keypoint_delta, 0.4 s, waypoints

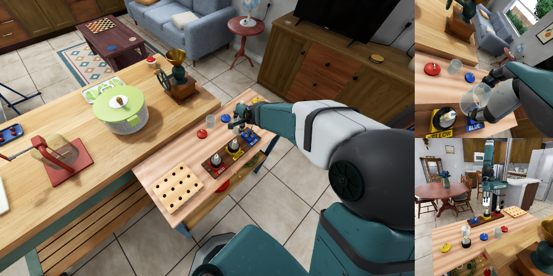R 135 600 460, 0 100 3, -9 -3 100, 49, tips 15 14 124, 24 78 126, 7 78 125. Base. Head 50 57. Camera 805, 0 84 54, 100 0 0

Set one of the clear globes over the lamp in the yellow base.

R495525478496499513503500485t500510499i499495499m500495499 B500500499 E497500
